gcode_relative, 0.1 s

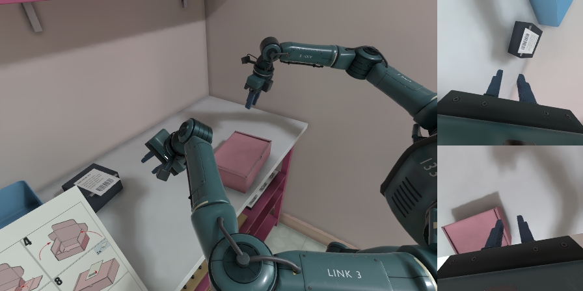R 624 -192 959, 27 1 -96, 0 -100 -1, 30. L 697 240 928, 73 14 -67, 65 15 75, 32. Base. Camera 235 541 1359, 49 -65 -58, -81 -58 -2

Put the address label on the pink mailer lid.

T2 G91 G1 X2.4 Y4.7 Z0.5
